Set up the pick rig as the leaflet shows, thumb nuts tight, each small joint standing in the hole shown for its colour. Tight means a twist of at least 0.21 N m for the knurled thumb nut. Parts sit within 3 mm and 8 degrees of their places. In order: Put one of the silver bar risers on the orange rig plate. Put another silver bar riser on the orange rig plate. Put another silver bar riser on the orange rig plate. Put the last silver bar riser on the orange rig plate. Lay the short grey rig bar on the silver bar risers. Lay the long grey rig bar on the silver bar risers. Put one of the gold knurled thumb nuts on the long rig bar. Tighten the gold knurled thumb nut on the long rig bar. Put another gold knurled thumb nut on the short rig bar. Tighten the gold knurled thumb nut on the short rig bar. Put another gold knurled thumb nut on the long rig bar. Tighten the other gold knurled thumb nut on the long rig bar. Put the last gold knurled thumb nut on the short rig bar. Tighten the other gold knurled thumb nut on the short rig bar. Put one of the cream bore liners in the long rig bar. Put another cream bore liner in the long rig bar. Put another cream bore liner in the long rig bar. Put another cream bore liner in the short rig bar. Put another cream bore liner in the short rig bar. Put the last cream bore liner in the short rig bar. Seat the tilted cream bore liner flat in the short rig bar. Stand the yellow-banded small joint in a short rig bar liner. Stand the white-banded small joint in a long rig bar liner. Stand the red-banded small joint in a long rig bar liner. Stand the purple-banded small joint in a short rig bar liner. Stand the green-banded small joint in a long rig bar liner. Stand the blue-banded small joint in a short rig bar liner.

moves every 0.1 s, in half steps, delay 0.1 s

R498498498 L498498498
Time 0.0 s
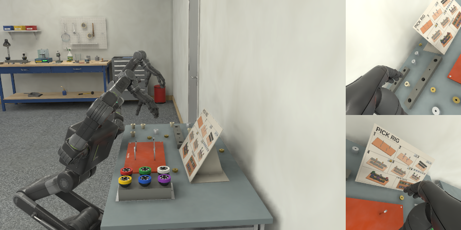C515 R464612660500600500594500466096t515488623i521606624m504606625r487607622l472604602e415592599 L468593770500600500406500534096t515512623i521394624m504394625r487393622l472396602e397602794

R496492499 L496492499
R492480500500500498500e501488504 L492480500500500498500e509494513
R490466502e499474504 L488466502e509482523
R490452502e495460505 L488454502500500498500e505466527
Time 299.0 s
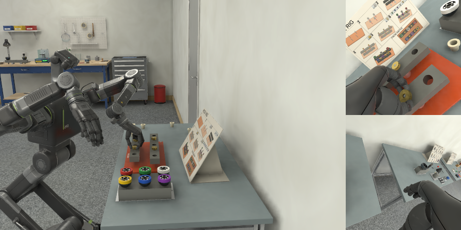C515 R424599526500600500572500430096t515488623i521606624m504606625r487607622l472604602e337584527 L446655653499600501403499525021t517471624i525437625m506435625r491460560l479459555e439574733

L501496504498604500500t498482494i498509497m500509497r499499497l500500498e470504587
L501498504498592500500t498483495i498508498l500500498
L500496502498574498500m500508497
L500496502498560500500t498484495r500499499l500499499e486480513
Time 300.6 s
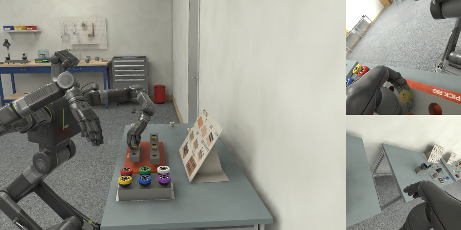C515 R424599526500600500572500430096t515488623i521606624m504606625r487607622l472604602e337584527 L446656654500600500570500571022t516473624i524437625m506435625r490458556l478458551e442600741

L502498498500454500500t499501500
L502498500500418500500t499501500i500499500m500498500e476472554
L498496502500406500500t499501500i500498500m500497500e472454554
L496496503500414500500t500503500i500496500m500496500e476446535
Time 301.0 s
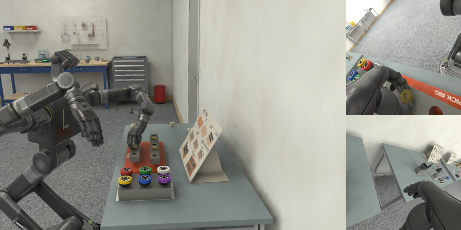C515 R424599526500600500572500430096t515488623i521606624m504606625r487607622l472604602e337584527 L447656653500600501546500589026t516475625i525435626m506433625r490458556l478458551e440598747

L496498503500426500500i499494500r500500503l501502502
L498498502498430500500t500502500i499496500r500501504l500501503
Re500500500 L498498502498432500500t499500500r500502507l501502506e491476506
L496498503500432500500r500500504e499510504
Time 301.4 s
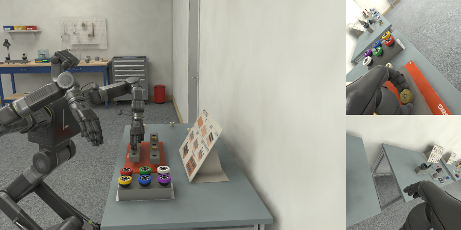C515 R424599526500600500572500430096t515488623i521606624m504606625r487607622l472604602e337584527 L447656654500600500486500599034t516478624i524429626m506430625r490458559l478460554e435586752

L498498502500430500500r500500504l500500503
L500498502500422500500r500500502l500500502
L502496500500414498500r500500502l500500502
L500498498500408498500r500500502
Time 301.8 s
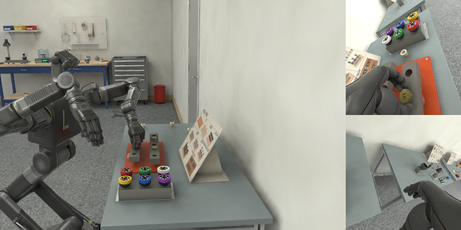C515 R424598526500600500572500430096t515488623i521606624m504606625r487607622l472604602e337584527 L447656654499600500444499583033t515477624i524429626m506430625r490459564l478460558e436589751

L500498500500396500500r500501501
L498498500500388500500r500501501
L500498500502384500500e531496378
L498500502502384500500e520494376
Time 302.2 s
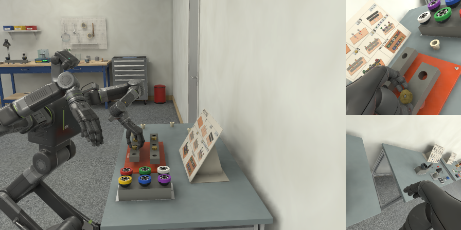C515 R424599526500600500572500430096t515488623i521606624m504606625r487607622l472604602e337584527 L447655653500600499401500516033t515477624i524429626m506430625r490460566l479461559e444590730

L498500502502384500500e507470380
L496500503502384502500e492440387
Re504506499 L499496504504382501500e477422392
L499496504502390502500t500495500i500505500m500504500e480452420
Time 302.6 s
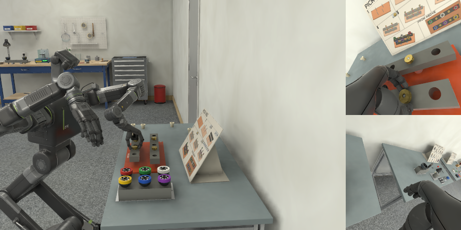C515 R424599526500600500572500430096t515488623i521606624m504606625r487607622l472604602e337585526 L447656653500600499421499439033t515477624i524429626m506430625r490460566l479461559e444580708

L498494502502412500500t500489500i500511500m500510500
Re498498500 L496500503500440502500t501494499i500503499m500502499e494498469
L498500502500472502500t502486496i499506498m500506497r500500498l500500498
Lt503475490i498511495m500511494r500500497
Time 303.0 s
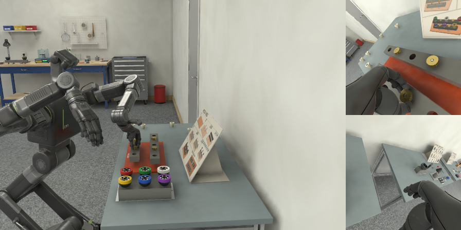C515 R424599526500600500572500430096t515488623i521606624m504606625r487607622l472604602e337584527 L447655653500600500465500406024t515473625i524434626m506433625r490460566l479461559e442578701

Lt504470488i498514495m500513494l501500497
L498498502500500500500t504470488i498515495m499515494r500500497
L499496504500504500500r500500497l501499498
L499496504500514500500l500499498
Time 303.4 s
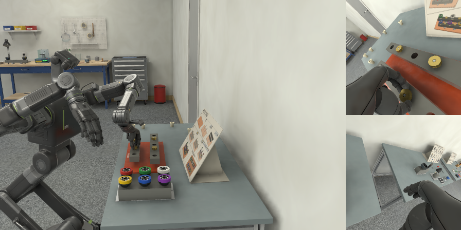C515 R424599526500600500572500430096t515488623i521606624m504606625r487607622l472604602e337584527 L447656653500600500466500406021t515470624i524435625m506434624r490460562l479460556e442578700

L498496502500536500500m500514495r500500497l500500498
L498498502500572500500l500500498
L501498504498600500500e497476545
L501496504498614500500t502471488r500499498l500499498
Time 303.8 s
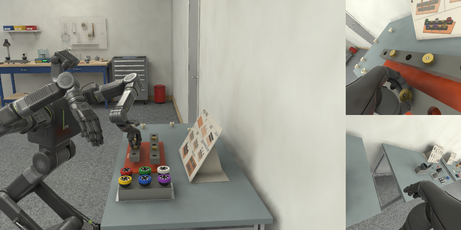C515 R424599526500600500572500430096t515488623i521606624m504606625r487607622l472604602e337584527 L447656653500600500435500424021t516470624i524435625m505435625r490460559l479460553e442575706

L500496502500616498500e495478576
L500498502500616498500
L500498502500614500500r499499499l500499499e490496606
L500496502498616500500e482504616
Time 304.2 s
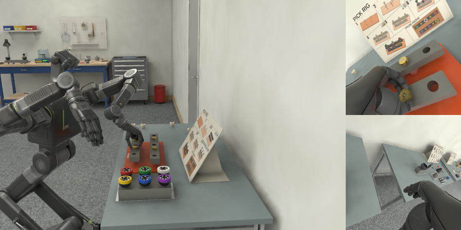C515 R424599526500600500572500430096t515488623i521606624m504606625r487607622l472604602e337584527 L446656654500600500401500487021t516471624i524435625m505435625r490459557l478459552e441573719

L500496502498614500500
L500498502498606498500r500499499e472504597
L500498500498598500500
L500496500498582500500
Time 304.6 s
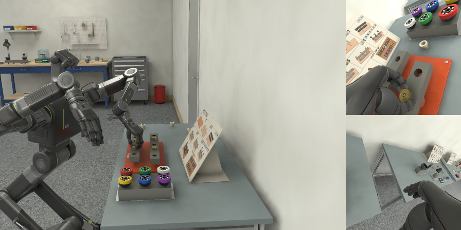C515 R424598526500600500572500430096t515488623i521606624m504606625r487607622l472604602e337584527 L446656654500600501421499562021t516471624i524435625m505435625r490458557l478458551e437573740

L500496500498562500500e482470510
L500498500498550500500
L500496498500548500500e493478493
L502496498500548500500e505520513
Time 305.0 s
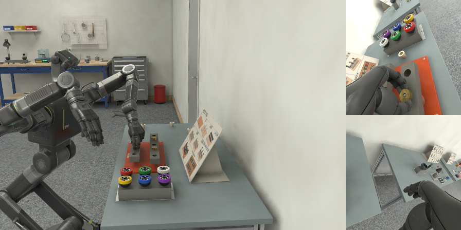C515 R424598526500600500572500430096t515488623i521606624m504606625r487607622l472604602e337584527 L446656654500600501460499592021t515471624i524435625m505435625r490458556l478458551e432568744

L502498498498550500500e516564527
L500496498498554500500e520590537
L500496500498556500500e522594526
L500496498500558500500t501469487m500512495r500499499e520594510
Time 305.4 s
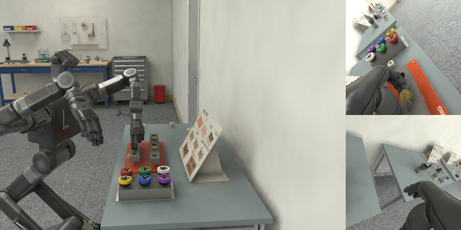C515 R424598527500600500572500430096t515488623i521606624m504606625r487607622l472604602e337584527 L447656654500600500500500600021t516471624i524436625m505436624r490458556l478458551e436583750

L500496498500574500500e524598489
L500496500500592502500
L500496498498588502500
L498496498498572502500t500473490i498513496m500511495
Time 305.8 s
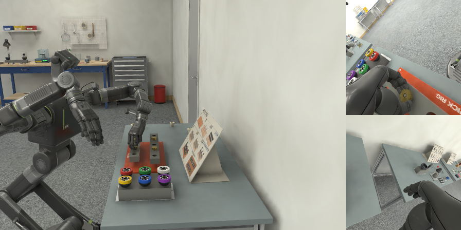C515 R424598527500600500572500430096t515488623i521606624m504606625r487607622l472604602e337584527 L447656654501600501545499589021t516471624i524436625m506436625r490457556l478458551e439596747

L498496498t499487496i499506498m500505498
L498498498500502500500t500501500i500499500m500499500
L498498500502456500500
L498498500502418500500t499501500i500498500m500498500e478476551
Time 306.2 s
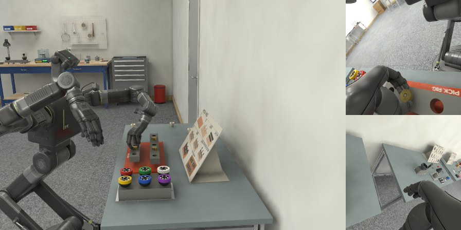C515 R424599526500600500572500430096t515488623i521606624m504606625r487607622l472604602e337584527 L447656654500600500569500573023t517473624i525435625m506435625r490457556l478458551e442600742

L496498503500406502500t500501500i500498500m500497500e472456554
L496498503498416500500t501502500i500496500m500496500
L496498503500424500500t501502499i500498500e480448524
L496500503500428500500
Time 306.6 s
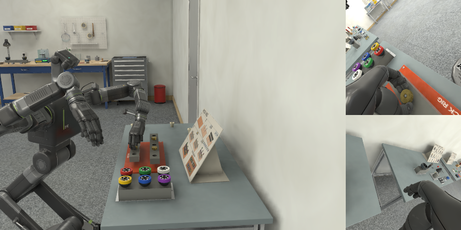C515 R424598526500600500572500430096t515488623i521606624m504606625r487607622l472604602e337584526 L447656653500600501517499598029t516476624i525432625m506432625r490457556l478458551e437592751

L496498501500432500500t500502500r500501501l500500501e491476506
L496498501500432500500t499501500i499499500m500499500r500502504l501502503e499510506
L498498502500430500500l500501503e506528501
L500496502498424498500t499499500r500501507l501502505
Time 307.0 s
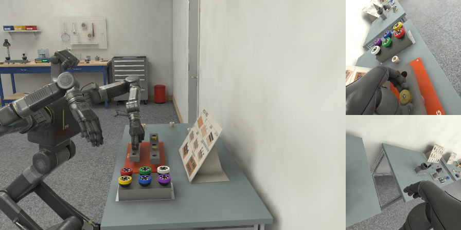C515 R424598526500600500572500430096t515488623i521606624m504606625r487607622l472604602e337584527 L446656653499600501462499593033t516478624i524430625m506430625r490459558l478459553e436589752

L500498502498416498500m501499501r500501505l500501503
L500496500500406498500r500500504
L500498500500396500500r500500502l500500502e535496409
L500498500500388500500r500500502
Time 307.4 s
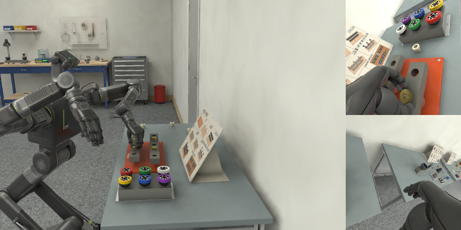C515 R424598526500600500572500430096t515488623i521606624m504606625r487607622l472604602e337584527 L447656654500600500416500554033t515477624i524430625m506429626r490459564l478461557e441591742

L500498500502382500500e533496377
L498498502502382500500l500500501e523496379
L498500502502384500500r500500501e507468380
L498500502502384502500l501500501e489432384
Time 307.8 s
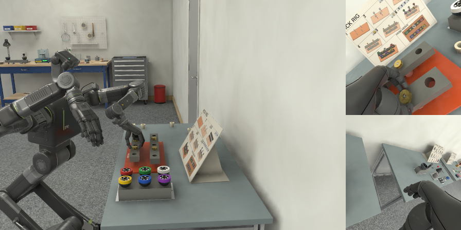C515 R424599526500600500572500430096t515488623i521606624m504606625r487607622l472604602e337584527 L447656653500600499403500475033t515477624i524430625m507429626r490460565l478461558e445589718

L498496502502382502500e479420392
L498496502502390502500t500497501i500503501m500505500e482452420
L498496502502414502500t500492501i500509501m500511500
Re500502500 L499498504502446502500t500489500i500511500m500508499e492492471
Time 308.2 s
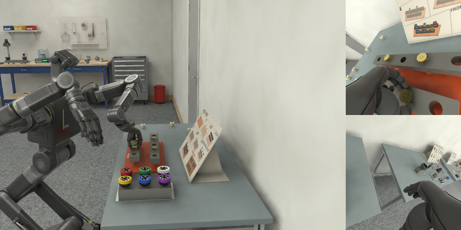C515 R424599526500600500572500430096t515488623i521606624m504606625r487607622l472604602e337584527 L447656653501600500449500414030t515476624i524431626m507431626r490460566l479461559e442579702

L498498502500486500500t500495500i500502499m500500499e490480482
L496498501500528500500t501490497i499506498m499507497r500500499
L496498501500572500500t503478492i498510496m499513495r500500497l500500498e494474520
L498498502500602500500t502477492i498514496m499515495
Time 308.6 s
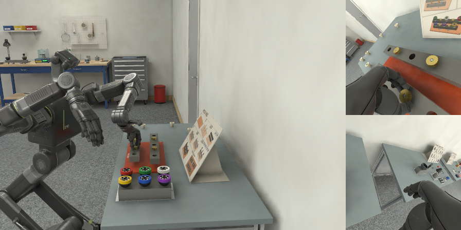C515 R424599526500600500572500430096t515488623i521606624m504606625r487607622l472604602e337584527 L447656653500600500455500411024t515472625i524434626m507433626r490460566l479461559e441576701

L499498504500616500500t501475490i498515495m499516494r500500497l500500497
L499498504500616500500t501472489i497516495m499516493r500500497
L499496504500616500500t501469487i497516495m500517493r500500497l501499498
L498496502500618500500t501468487r500500497l501499498
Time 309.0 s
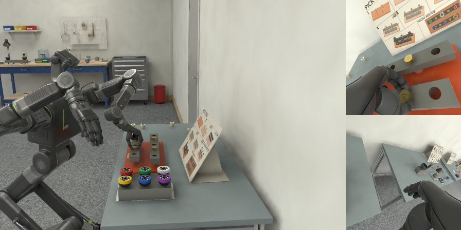C515 R424598526500600500572500430096t515488623i521606624m504606625r487607622l472604602e337584527 L447656653500600500403500476020t517471624i524437625m505435625r490460562l479460556e441572718

L499498504498616500500r500500497l500499498e485510621
L499496504498614500500l500500498
L501496504498606500500t501468487r500499497l500500498e472506595
L500498502500598500500
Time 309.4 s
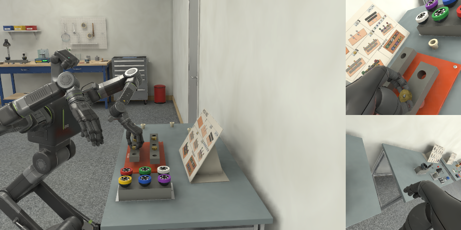C515 R424598526500600500572500430096t515488623i521606624m504606625r487607622l472604602e337584527 L446656653500600500411499546020t517471624i525437626m507435626r490460559l479459554e438573736

L500498502498582500500
L500498502498564500500r499499499l500499499e483480518
L502498502498554500500
L502498502500550500500e496494501
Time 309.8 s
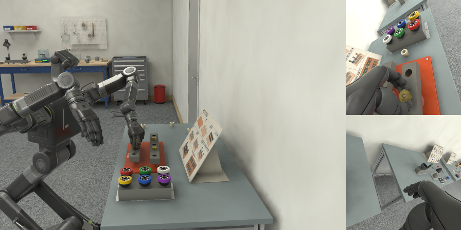C515 R424599526500600500572500430096t515488623i521606624m504606625r487607622l472604602e337584527 L446656654500600500453499588020t516471624i524438625m507435626r490459557l479459552e434572745

L502496502500550500500t500469487r500499499e506534521
L502498502498554500500e514572532
L504498501498556500500e518586527
L502496502498556500500e516588519
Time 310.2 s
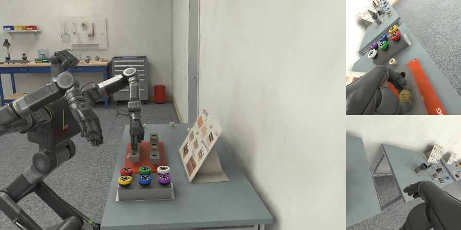C515 R424598526500600500572500430096t515488623i521606624m504606625r487607622l472604602e337584527 L446656654500600501488499599020t516472624i524438625m507435626r490458556l478458552e434577748

L502496500500564500500e520590500
L504498499500582500500e527596474
L502496500500594500500
L502496500498584502500
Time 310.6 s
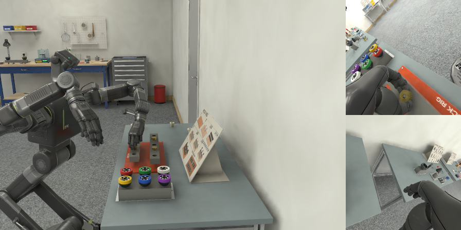C515 R424598526500600500572500430096t515488623i521606624m504606625r487607622l472604602e337584527 L446656654500600500543499590020t517472624i525438625m507436626r490458556l478458551e440598746

L502496498498562502500
L502496498500536500500i497514495m499515494l500500499
Lt496469488m499514494
L500496500
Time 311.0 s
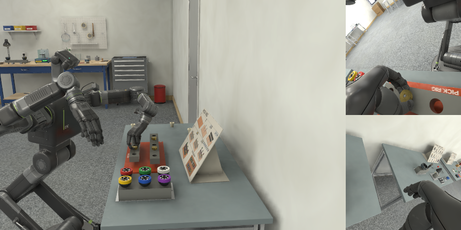C515 R424598526500600500572500430096t515488623i521606624m504606625r487607622l472604602e337584527 L447656654499600500572500569020t520472624i524437626m506436626r490458556l478458551e442601740

hold
L500496500500502500500t494469487r500499500
L500496500500510500500
L500496498500520500500
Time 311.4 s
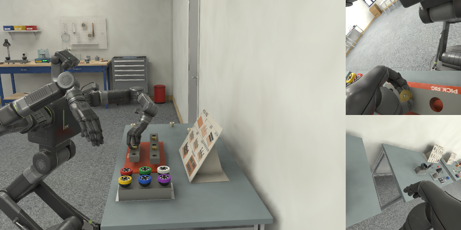C515 R424598526500600500572500430096t515488623i521606624m504606625r487607622l472604602e337584527 L447656654500600500575500566020t519472624i524437626m506436626r490457556l478458551e443601740

L500496498500526500500
L500496498500526500500t493468487i497515494e507498474
L500496498500526500500
L500496498500526500500
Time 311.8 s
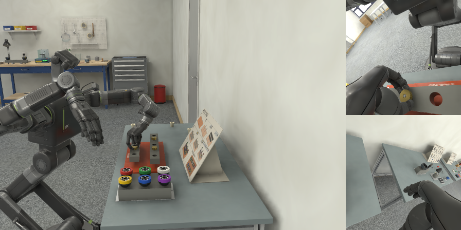C515 R424598526500600500572500430096t515488623i521606624m504606625r487607622l472604602e337584527 L447656654500600500585500552020t519471624i524437625m506436626r490457556l478458551e444601735

L500496498500526500500
L500496498502524500500t492468487
hold
L500496498500506500500t491468486
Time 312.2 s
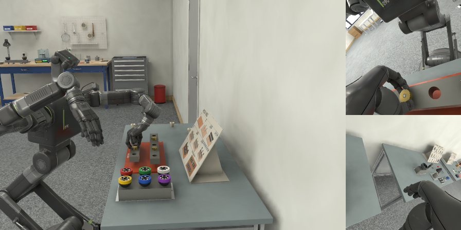C515 R424599526500600500572500430096t515488623i521606624m504606625r487607622l472604602e337584527 L447656654499600501592500539020t519471624i524436625m505436626r490457556l478458551e445602731

hold
hold
L498496498500490500500t498477492i498512496m500510496
L498496498500474498500t504494499i499504499m500503499
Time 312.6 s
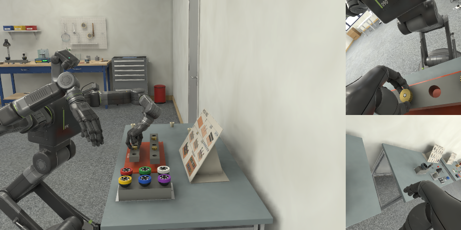C515 R424599526500600500572500430096t515488623i521606624m504606625r487607622l472604602e337584527 L447656654499600500591501541020t511471624i524435626m506436626r490457556l478458551e445602732

L498496500500442498500t506501501i499500500m500499500e486488552
L498496500502412500500t506501500i500499500m500499500
L498496502502394502500t505501500i500498500m500498500
L497498505500392500500t503501500i500498500m500497500e467470578
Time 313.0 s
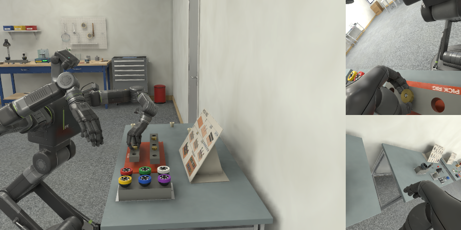C515 R424599526500600501572500430096t515488623i521606624m504606625r487607622l472604602e336584527 L447656653500600501557499582026t516475625i524434626m506435626r490457556l478458551e441600744

L497496505498404500500t502504500i500494500m500494500r500501502l500501501e471452557
L496496503498416500500t500503500i500496500r500502503l500501503
L498498500498426500500r500502507l501502506
L498498500498430500500t498500500r500500505
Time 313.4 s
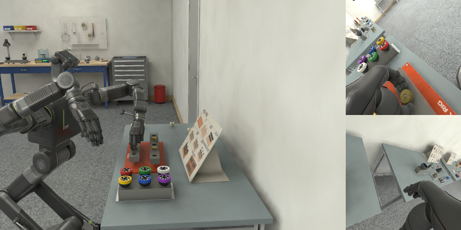C515 R424599526500600500572500430096t515488623i521606624m504606625r487607622l472604602e337584527 L447656654500600501505499600034t517478625i524429626m506429626r490458558l478460553e437592752

L496498503500432500500m501500500r500501503l500500502e495486503
L496498503500432500500t499497500i500503500m501503500r500501504l500500504e502514500
L498498502500434500500t500491500i500509500m500508500
L500498502500440498500t500492500i500505500m500506500
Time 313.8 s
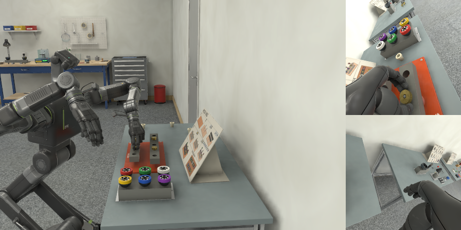C515 R424598526500600500572500430096t515488623i521606624m504606625r487607622l472604602e337584527 L446656654499600500453499588028t515475625i524432626m506432626r490460565l478461559e436591753

L502496500500460498500t501488497i499506498m500506498r500500499l501500500
Lt502478492i498510496m500510495r500500497l501500497
Lt504466486i498515494m499515492
Lt504467487i498513496m499514494r500500497
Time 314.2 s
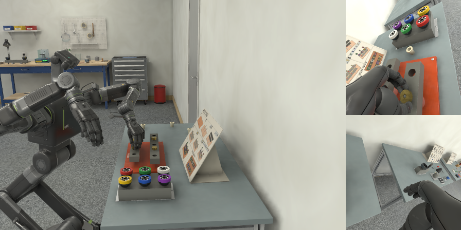C515 R424599526500600500572500430096t515488623i521606624m504606625r487607622l472604602e337584527 L446656654500600500438500578022t515472624i524436625m506435625r490460563l479461557e437591751

L500496502t504467487i498514496m499514494r500500497l500500498
L500496502500508500500l501500498
L500496502500520500500r500500497l501499498
L500498502500540500500l500499498
L500498502500560500500t503468487r500499497l500500498e491488514
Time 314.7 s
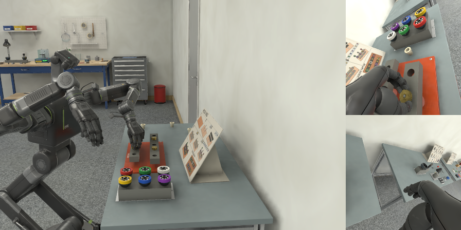C515 R424599526500600500572500430096t515488623i521606624m504606625r487607622l472604602e337584527 L446656654500600500443500582021t516472624i524436625m506435625r490460560l479460555e437591751

L500496502498570500500l500500498
L500496500498572500500t499470488l500499498
L500496498498572500500t497471489m501512495r499499498e507534496
L498496498498574500500t494470488i498517494l500499499e514564489
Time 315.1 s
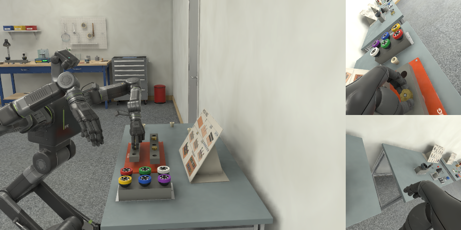C515 R424599526500600500572500430096t515488623i521606624m504606625r487607622l472604602e337584527 L447656654500600500485500599020t522471624i524435626m505437625r491459557l479460552e435590753

L496496499498566500500r499499499l500499499e514568487
L498498500500500500500t491469487r500498499e500498500
Le495472505
hold
